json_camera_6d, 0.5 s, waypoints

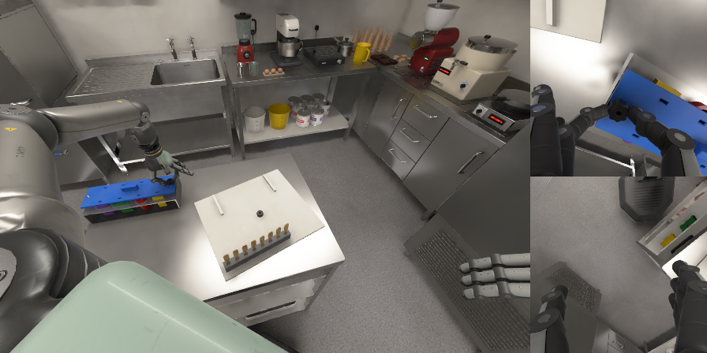R 414 200 338, 0 68 73, -90 -32 29, 126, tips 0 -75 145, 23 74 147, 0 74 147, -23 74 147. L -389 14 856, 2 67 74, -80 46 -39, 20, tips 0 20 144, 23 -87 142, 0 -18 146, -23 -78 145. Base. Head 25 47. Camera 751, 0 -68 -74
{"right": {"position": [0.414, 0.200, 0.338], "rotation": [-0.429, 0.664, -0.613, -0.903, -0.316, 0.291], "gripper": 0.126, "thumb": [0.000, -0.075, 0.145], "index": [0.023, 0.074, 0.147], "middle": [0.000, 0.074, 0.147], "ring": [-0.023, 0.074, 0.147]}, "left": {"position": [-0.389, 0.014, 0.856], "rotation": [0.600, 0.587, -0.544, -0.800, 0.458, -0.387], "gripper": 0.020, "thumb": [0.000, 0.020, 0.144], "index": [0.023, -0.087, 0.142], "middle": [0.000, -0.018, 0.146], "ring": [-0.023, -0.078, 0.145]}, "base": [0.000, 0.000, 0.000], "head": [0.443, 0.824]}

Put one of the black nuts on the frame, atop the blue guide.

{"right": {"position": [0.415, 0.200, 0.338], "rotation": [-0.429, 0.664, -0.612, -0.903, -0.316, 0.290], "gripper": 0.126, "thumb": [0.000, -0.075, 0.145], "index": [0.023, 0.074, 0.147], "middle": [0.000, 0.074, 0.147], "ring": [-0.023, 0.074, 0.147]}, "left": {"position": [-0.388, 0.014, 0.856], "rotation": [-0.431, 0.656, -0.620, -0.902, -0.297, 0.313], "gripper": 0.006, "thumb": [0.000, 0.008, 0.140], "index": [0.023, -0.088, 0.141], "middle": [0.000, -0.002, 0.140], "ring": [-0.023, -0.078, 0.145]}, "base": [0.000, 0.000, 0.000], "head": [0.441, 0.824]}
